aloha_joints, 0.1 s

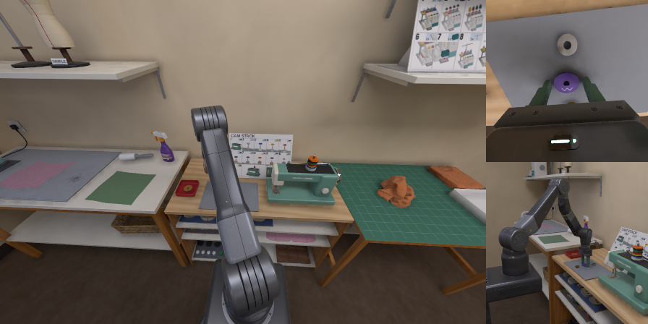R joints -24 60 82 0 38 23, 571 155 22, 0 0 -100, 1 -100 0, 63. Torso joints 482. Base. Camera -81 7 777, 79 5 -62, 7 -100 0
[-0.417, 1.045, 1.435, -0.002, 0.664, 0.407, 0.58, 0.482, 0.000, 0.000, 0.000]

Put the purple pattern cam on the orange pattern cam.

[-0.418, 1.047, 1.434, -0.003, 0.664, 0.409, 0.21, 0.482, 0.000, 0.000, 0.000]
